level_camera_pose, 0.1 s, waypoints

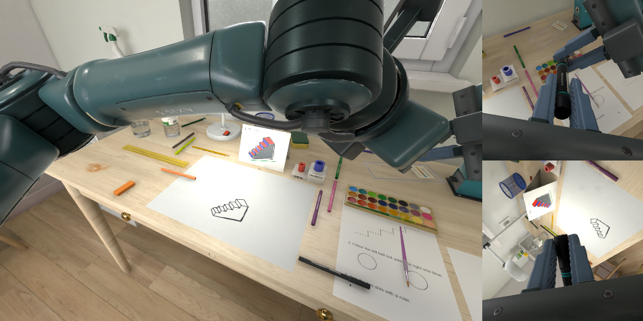R 257 172 279, -39 65 66, -1 71 -70, 16. L 191 128 238, 70 51 50, 46 22 -86, 15. Base. Camera 440, 0 57 82, 100 0 0
R564543320461565566499571430016 L548532310570551550546522414015 B500500500

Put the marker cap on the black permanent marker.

R564543319461564566499571430000 L547531309570551550546522414000
